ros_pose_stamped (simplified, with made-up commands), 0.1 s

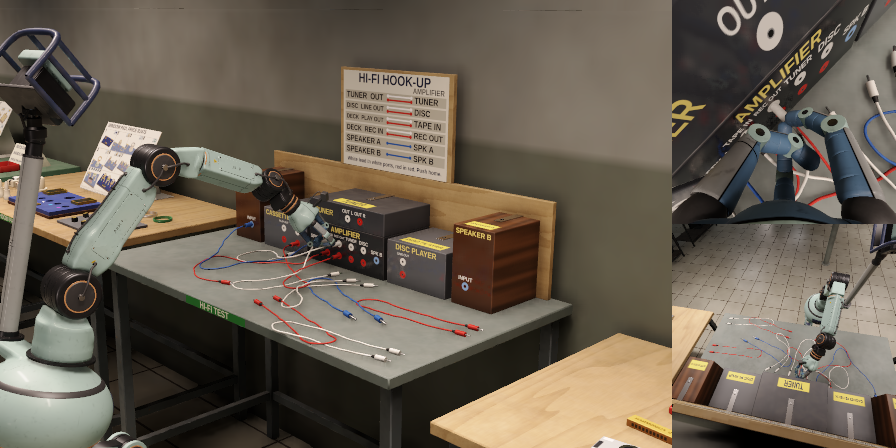R 713 -144 83, 62 -37 -69, -78 -29 -55, 17, tips 0 27 99, 6 7 142, -11 7 144. Base. Camera -935 -1950 745, 66 71 -24, 74 -68 0
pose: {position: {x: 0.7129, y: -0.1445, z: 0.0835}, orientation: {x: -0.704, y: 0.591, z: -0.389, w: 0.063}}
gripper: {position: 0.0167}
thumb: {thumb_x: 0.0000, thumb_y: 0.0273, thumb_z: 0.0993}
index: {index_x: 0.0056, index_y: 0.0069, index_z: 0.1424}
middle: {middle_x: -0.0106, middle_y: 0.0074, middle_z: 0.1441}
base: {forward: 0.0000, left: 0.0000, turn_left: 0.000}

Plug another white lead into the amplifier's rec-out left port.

pose: {position: {x: 0.7215, y: -0.1423, z: 0.0849}, orientation: {x: -0.704, y: 0.588, z: -0.392, w: 0.068}}
gripper: {position: 0.0026}
thumb: {thumb_x: 0.0000, thumb_y: 0.0272, thumb_z: 0.0989}
index: {index_x: -0.0084, index_y: -0.0030, index_z: 0.1323}
middle: {middle_x: 0.0034, middle_y: -0.0005, middle_z: 0.1349}
base: {forward: 0.0001, left: 0.0000, turn_left: 0.000}
